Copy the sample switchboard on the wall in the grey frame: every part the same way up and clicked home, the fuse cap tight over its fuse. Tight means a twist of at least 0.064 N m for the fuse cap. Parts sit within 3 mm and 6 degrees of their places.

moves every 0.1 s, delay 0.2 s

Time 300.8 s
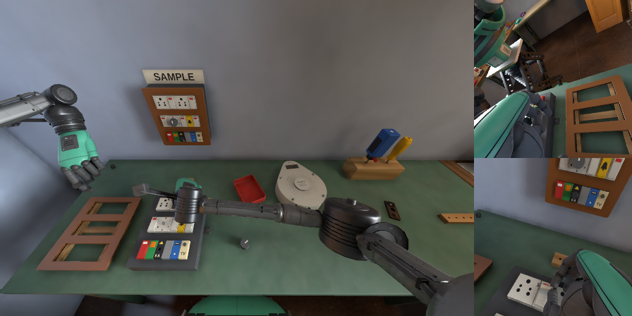C544 R448616322455589503499496600000t518537606i519553607m507545565r490542558l478541552e556580286 L393591321500600500457500590043t515493619i515413620m506456575r490460566l478461559e381535265 E500538

R499488500512488496500
R499489500513487495500e507488508
R500492500513487495500e508488508
R500495500513488495500e508490506
R500498499512488496500e507492504
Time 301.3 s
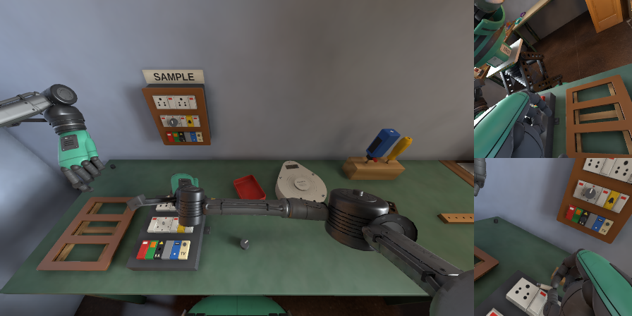C544 R448609323461591515475474593000t518537606i519553607m507545565r490542558l478541552e559574290 L393591321500600500457500590043t515493619i515413620m506456575r490460566l478461559e381535265 E500538

R500499500512487496500
R500499500513487495500
R500500499513488495500
R499499499513488496500
R499500499512487496500
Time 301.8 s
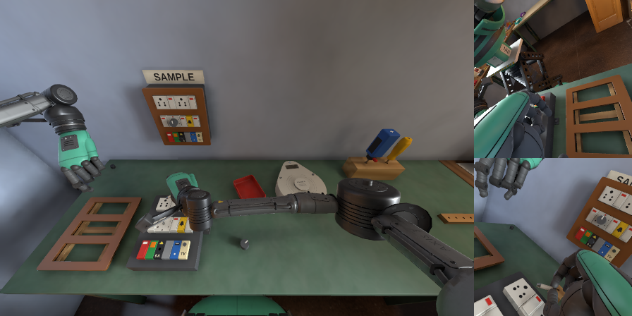C544 R448609323464589528452457577000t518537606i519553607m507545565r490542558l478541552e563570292 L393591321500600500456500590043t515493619i515413620m506456574r490460566l478461559e381535265 E500538

R500499499512487495500
R500499497513488495500e505490505
R499500493513488495500
R498499490513487495500
R499499489512487495500
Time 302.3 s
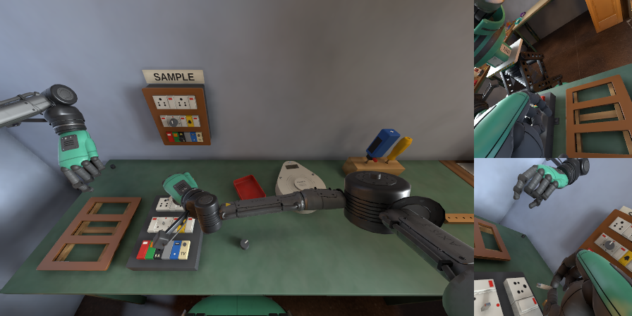C544 R448608323464585539435447555000t518537606i519553607m507545565r490542558l478541552e566566294 L393591321500600500457500590043t515493619i515413620m506456575r490460566l478461559e381535265 E500538

R499499487512487496500
R499499485512488496500
R498499482513488495500
R497499482513487495500
R497500481513487495500e500492503
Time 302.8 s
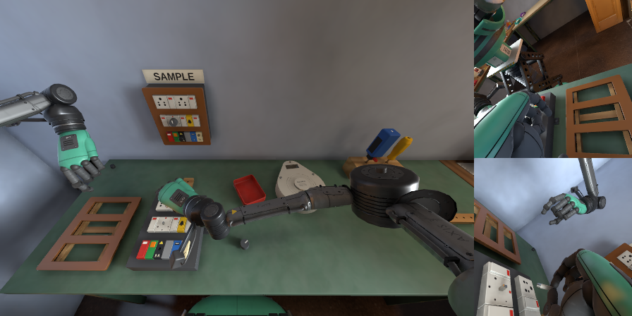C544 R447608316461578550421444526000t518537606i519553607m507545565r490542558l478541552e568564294 L393590321500600500457500590043t515493619i515413620m506456575r490460566l478461559e381535265 E500538

R498500480512487496500e500491504
R498499479512487496500
R498499479512488495500
R498499479513488495500
R498500479513487495500
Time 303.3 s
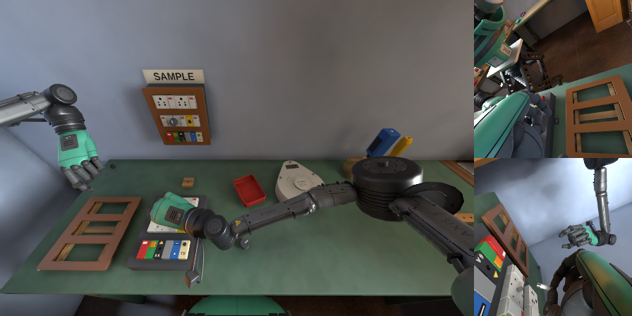C544 R445607306455569557414449493000t518537606i519553607m507545565r490542558l478541552e568560296 L393590321500600500457500590043t515493619i515413620m506456575r490460566l478461559e381535265 E500538

R498500480513487495500
R498499481513488495500
R498499482512488495500e493486505
R498500483512487495500e493484505
R499502485513487495500
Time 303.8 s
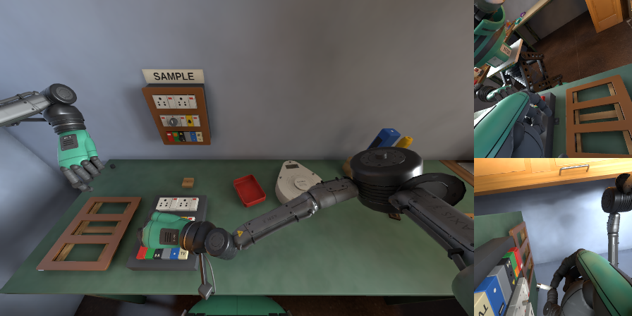C544 R444607296448558562415462463000t518537606i519553607m507545565r490542558l478541552e565555298 L393590321500600500456500590043t515493619i515413620m506456574r490460566l478461559e381535265 E500538

R499504486513487495500e496494503
R499506488512488495500e498499501
R499507490512488495500e500502500
R500506494511489496500e501503499
R500507496509491497500e500501500
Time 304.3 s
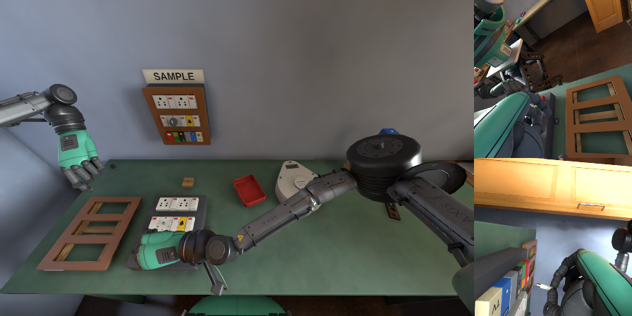C544 R443608288438549561424481438000t518537606i519553607m507545565r490542558l478541552e563552299 L393591321500600500457500590043t515493619i515413620m506456574r490460566l478461559e381535265 E500538

R500505498506493497500e498499500
R500503499505495498500e498496501
R500502500
hold
hold
